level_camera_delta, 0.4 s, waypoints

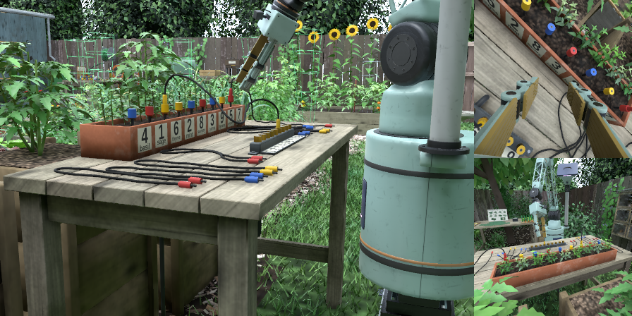R 26 37 1612, -48 85 22, -17 -34 93, 58. Camera 228, 0 18 98, 100 -1 0

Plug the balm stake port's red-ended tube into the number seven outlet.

R610529603520528456500
